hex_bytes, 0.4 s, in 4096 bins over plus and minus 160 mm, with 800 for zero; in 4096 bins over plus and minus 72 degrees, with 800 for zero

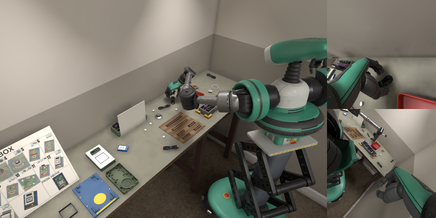R 864 642 1149, 0 100 1, -87 0 49, 3, tips 15 34 124, 16 60 125, 6 43 74, -10 40 66, -22 39 60. L 66 929 1331, 0 100 0, 100 0 -4, 43, tips 15 -18 124, 23 -76 125, 6 -76 125, -10 -40 66, -22 -39 60. Base. Camera 964, 0 62 78, 100 0 0

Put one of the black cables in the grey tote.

800800800800800800F798008008008008008008008008008008008008008008008058048C88007FF8068E5800800800800800800800800800800800800800800800800800800
